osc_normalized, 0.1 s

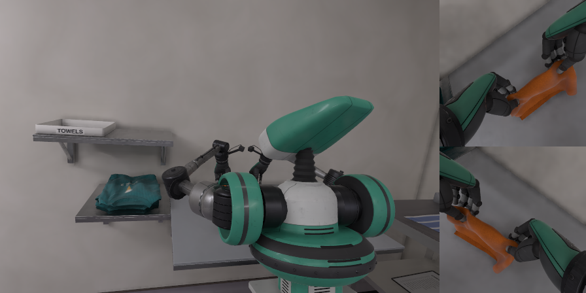R 601 -62 933, -38 18 -91, 92 12 -36, 2, tips 17 40 124, 24 58 126, 3 56 125, -12 49 120, -28 53 109. L 598 74 934, -36 -17 -92, -93 14 34, 3, tips 18 -41 123, 22 -60 125, 3 -58 124, -12 -53 120, -27 -55 109. Base. Camera -509 410 1354, 95 -24 -19, -22 -97 9

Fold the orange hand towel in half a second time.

[0.001, 0.000, -0.003, 0.000, 0.000, 0.000, 1.00, 0.000, 0.000, 0.000, 0.000, 0.000, 0.000, 0.000, 0.000, 0.000, 0.000, 0.000, 0.000, 0.000, 0.000, 0.000, 0.002, 0.000, -0.002, 0.000, -0.001, 0.007, 1.00, 0.000, 0.000, 0.000, 0.000, 0.000, 0.000, 0.000, 0.000, 0.000, 0.000, 0.000, 0.000, 0.000, 0.000, 0.000, 0.000, 0.000, 0.000]
